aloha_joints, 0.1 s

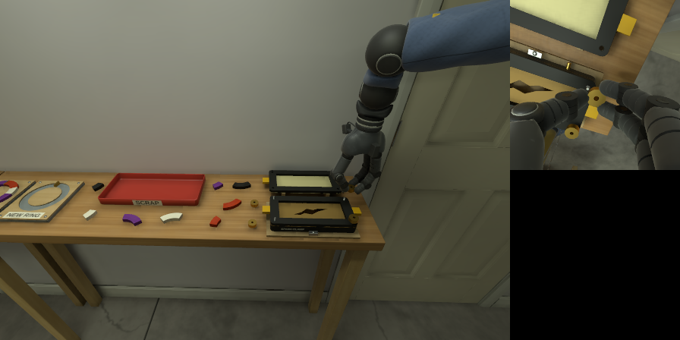R joints 130 40 -128 115 -69 23 -128, 697 -255 974, -1 1 -100, 28 -96 -1, 11, tips 0 -19 176, 15 15 177, -15 14 178. Torso joints 580. Base. Head 2 35. Camera 144 -3 1413, 82 3 -58, 3 -100 0
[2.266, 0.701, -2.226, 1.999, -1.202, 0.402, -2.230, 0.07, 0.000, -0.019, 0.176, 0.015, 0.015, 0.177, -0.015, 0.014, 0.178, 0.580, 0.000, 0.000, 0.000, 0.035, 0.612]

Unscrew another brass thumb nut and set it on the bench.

[2.246, 0.731, -2.203, 1.978, -1.235, 0.391, -1.802, 0.00, 0.000, -0.008, 0.172, 0.015, 0.006, 0.174, -0.015, 0.006, 0.175, 0.580, 0.000, 0.000, 0.000, 0.033, 0.613]
